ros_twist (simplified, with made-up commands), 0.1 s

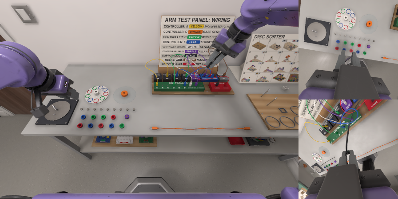R 568 -261 285, 17 22 -96, -45 -85 -27, 11. L 422 291 244, 37 0 -93, 0 -100 0, 21. Head 0 52. Camera 125 0 595, 62 0 -78, 0 -100 0

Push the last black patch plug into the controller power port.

right_twist: {linear: {x: 0.017, y: -0.098, z: -0.028}, angular: {x: -0.38, y: -0.44, z: 0.33}}
right_gripper: {position: 0.000}
left_twist: {linear: {x: 0.000, y: 0.000, z: 0.000}, angular: {x: 0.00, y: 0.00, z: 0.00}}
left_gripper: {position: 0.021}
head: {pan: 0.00, tilt: 0.00}
